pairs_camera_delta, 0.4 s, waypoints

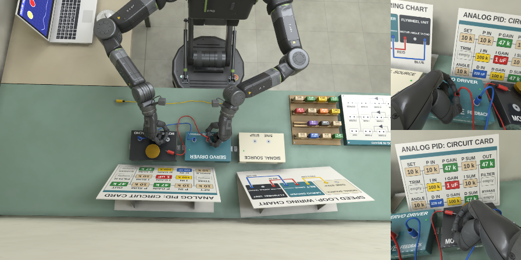R -121 35 1200, 58 45 69, -39 89 -25, 0, tips 18 41 106, 19 50 107, 7 45 62, -10 43 56, -22 42 51. L 54 41 1207, -64 42 64, -36 -90 23, 2, tips 17 -34 107, 19 -57 109, 7 -45 62, -10 -43 56, -22 -42 50. Base. Camera 2066, 3 -26 -97

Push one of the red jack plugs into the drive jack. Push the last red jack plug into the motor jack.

R: position x=+0 y=+0 z=+0 rotation rx=+0.3 ry=+0.1 rz=+0.0 thumb thumb_x=+2 thumb_y=+19 thumb_z=-13 index index_x=+4 index_y=-17 index_z=-13 middle middle_x=+0 middle_y=+0 middle_z=+0 ring ring_x=+0 ring_y=+0 ring_z=+0 little little_x=+0 little_y=+0 little_z=+0 | L: position x=+1 y=+3 z=+16 grip=-2 thumb thumb_x=+2 thumb_y=-14 thumb_z=-8 index index_x=+2 index_y=+14 index_z=-9 middle middle_x=+0 middle_y=+0 middle_z=+0 ring ring_x=+0 ring_y=+0 ring_z=+0 little little_x=+1 little_y=+0 little_z=+1 | base forward=+0 left=+0 turn_left=+0.0
